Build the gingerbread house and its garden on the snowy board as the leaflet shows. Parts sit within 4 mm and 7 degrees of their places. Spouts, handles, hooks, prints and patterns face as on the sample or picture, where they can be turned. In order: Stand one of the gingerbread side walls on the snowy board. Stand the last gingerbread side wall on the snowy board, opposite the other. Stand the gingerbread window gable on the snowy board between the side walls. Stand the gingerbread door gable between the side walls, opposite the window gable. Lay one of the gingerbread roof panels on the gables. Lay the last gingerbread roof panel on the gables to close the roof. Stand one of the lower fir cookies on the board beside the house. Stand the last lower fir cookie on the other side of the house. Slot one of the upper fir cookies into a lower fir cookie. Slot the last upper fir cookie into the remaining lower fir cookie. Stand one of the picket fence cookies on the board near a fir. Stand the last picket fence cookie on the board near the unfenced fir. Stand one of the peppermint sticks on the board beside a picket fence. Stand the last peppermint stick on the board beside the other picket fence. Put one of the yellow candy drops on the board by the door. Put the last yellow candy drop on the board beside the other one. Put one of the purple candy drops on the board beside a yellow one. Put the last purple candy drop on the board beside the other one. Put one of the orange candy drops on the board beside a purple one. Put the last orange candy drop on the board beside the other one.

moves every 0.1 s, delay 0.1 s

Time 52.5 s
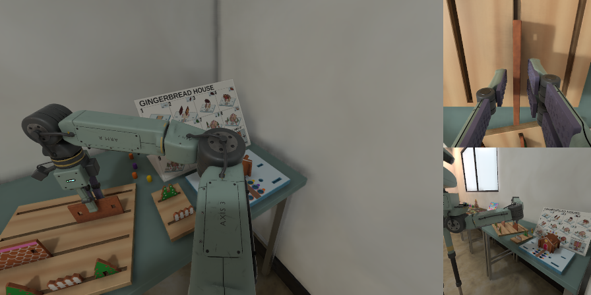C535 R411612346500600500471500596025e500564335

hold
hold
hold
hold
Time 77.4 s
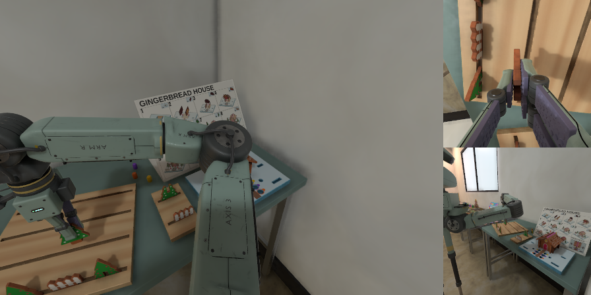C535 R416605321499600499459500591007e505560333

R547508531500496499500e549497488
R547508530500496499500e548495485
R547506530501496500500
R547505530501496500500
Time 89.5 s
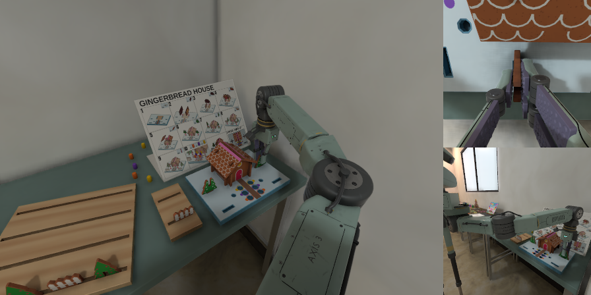C535 R539620404500600500443500582011e552569316

hold
hold
R500495500
R500488500
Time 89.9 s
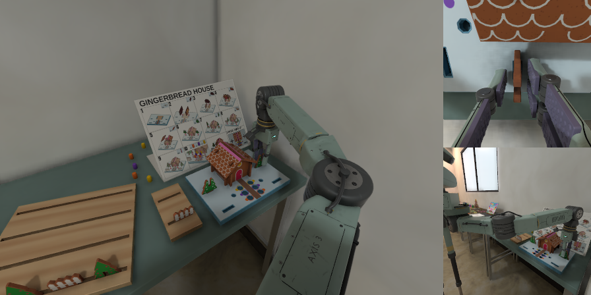C535 R539620404500600500443500582025e552569316

R499475499
R498462499500501500500
R492455493
R481457484500501499500
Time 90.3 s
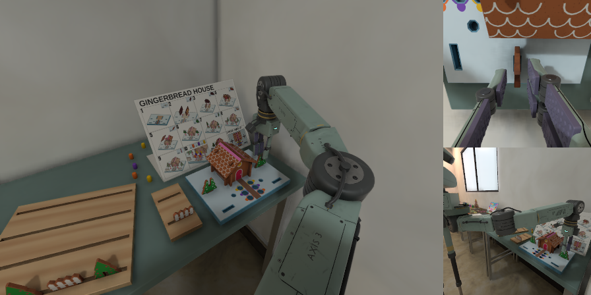C535 R538609404500600500444500583025e551564316

R470466476500502499500
R463477471500503500500
R460487468
R458492466499502501500
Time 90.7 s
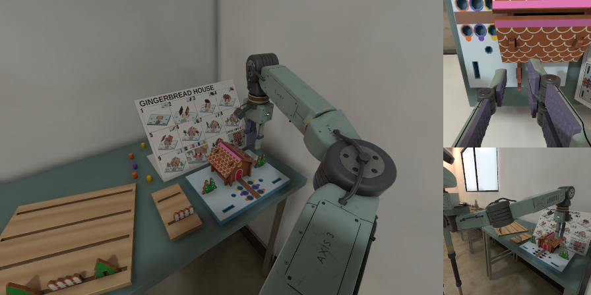C535 R527594395501600501446500584025e553556311

R457495466499503501500
R456498466499503501500
R455500466499503501500
R456501467499503501500
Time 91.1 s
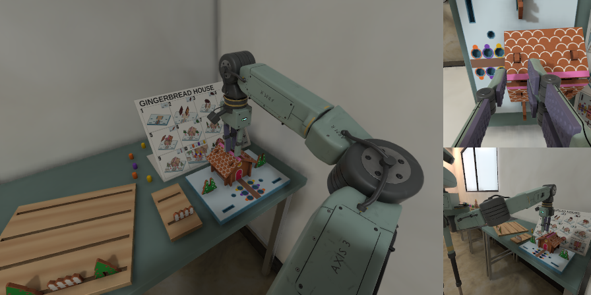C535 R508592380501600501449500586025e556553307

R455502467500503500500
R455503467500503500500
R456503467499503501500
R455503467499503501500
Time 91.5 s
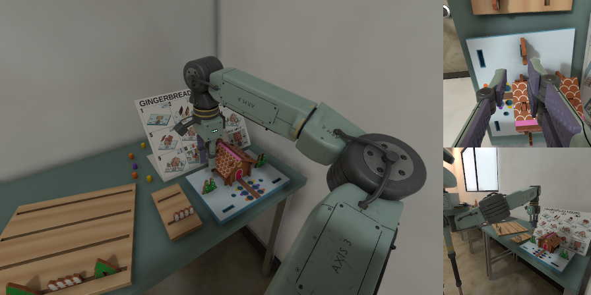C535 R489592366501600501453500588025e555551307

R455503468499503501500
R455503468499503501500
R455504467499503501500
R456503468500503501500
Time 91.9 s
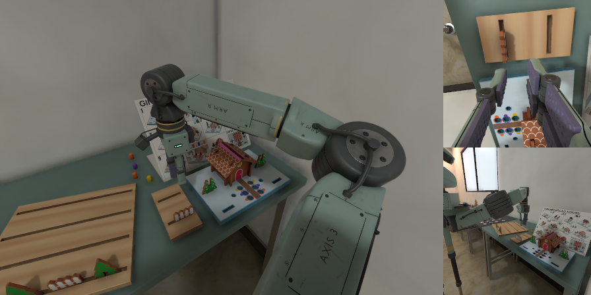C535 R470594352501600500457500590025e549547311

R455503468500503501500e474498517
R455503469500503500500e471505521
R456504468500503500500e467501519
R456504468499503501500e465503518
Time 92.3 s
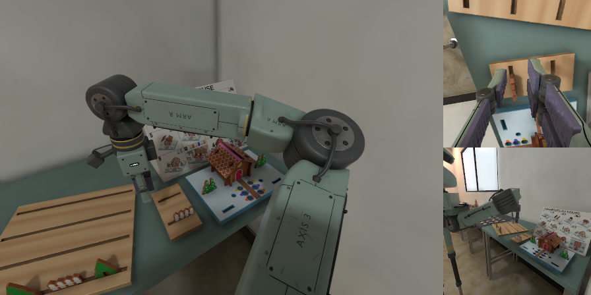C535 R450595338501600501461500592025e537546318

R457502468499503501500e462507519
R457502468500503501500e459502515
R457502467500503501500e457496511
R456502466500502500500e453505513
